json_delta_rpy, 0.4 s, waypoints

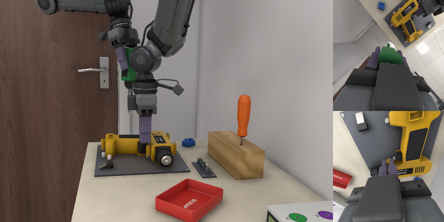R 220 -64 62, 0 0 -100, 0 100 0, 8. L 197 172 240, 20 -26 -95, -76 -65 1, 46. Base. Camera 126 -878 297, 18 96 -19, 98 -18 2

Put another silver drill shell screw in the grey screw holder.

{"right": {"position": {"x": 2.0, "y": -0.7, "z": 26.6}, "rotation": {"roll": 0.2, "pitch": 0.4, "yaw": -1.5}, "grip": 0.00}, "left": {"position": {"x": 0.0, "y": 0.1, "z": 0.8}, "rotation": {"roll": -0.1, "pitch": -0.1, "yaw": -0.1}, "grip": 0.39}, "base": {"forward": -0.1, "left": 0.0, "turn_left": 0.0}}
